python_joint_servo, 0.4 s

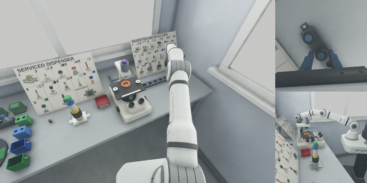R joints 13 67 39 -12 74 90, 779 -217 899, -4 -20 -98, -99 17 1, 40. Torso joints 493. Base. Camera 4 141 1525, 69 -8 -72, -11 -99 0
arm.servo_j([0.232, 1.170, 0.684, -0.217, 1.290, 1.570])
arm.gripper.move(0.040)
torso.move(0.493)
base.move(0.000, 0.000, 0.000)

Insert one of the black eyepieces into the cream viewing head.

arm.servo_j([0.232, 1.172, 0.681, -0.217, 1.289, 1.569])
arm.gripper.move(0.000)
